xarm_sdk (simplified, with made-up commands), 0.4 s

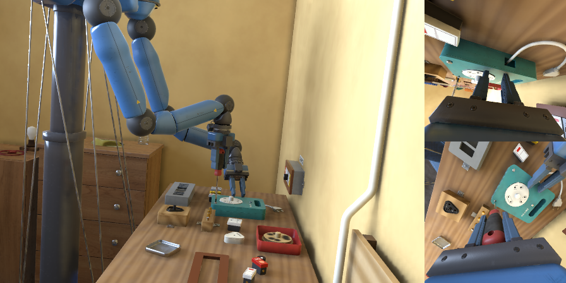R 450 52 188, 1 -1 -100, 70 72 0, 33. L 528 177 60, 20 -68 -70, 96 28 0, 29. Base. Camera 576 -1520 489, -10 99 -14, 99 11 9
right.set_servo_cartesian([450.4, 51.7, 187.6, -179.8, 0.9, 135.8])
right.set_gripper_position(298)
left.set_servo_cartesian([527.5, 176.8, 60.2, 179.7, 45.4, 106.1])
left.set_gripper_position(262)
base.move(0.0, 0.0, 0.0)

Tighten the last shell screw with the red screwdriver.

right.set_servo_cartesian([450.8, 52.2, 186.2, -179.9, 0.7, 84.8])
right.set_gripper_position(0)
left.set_servo_cartesian([527.1, 176.6, 57.9, 179.8, 45.2, 106.2])
base.move(0.0, 0.1, 0.0)
